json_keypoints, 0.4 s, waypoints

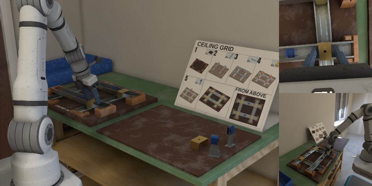R 446 283 914, 32 4 -95, 11 -99 0, 52. Camera -336 -1066 1471, 57 75 -33, 79 -61 -3
{"arm": {"points": [407.5, 278.1, 1027.0, 442.4, 318.3, 913.6, 450.3, 247.0, 913.5]}}

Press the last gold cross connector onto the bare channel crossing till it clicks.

{"arm": {"points": [416.4, 217.2, 1061.0, 452.1, 256.3, 947.5, 459.3, 184.9, 947.9]}}
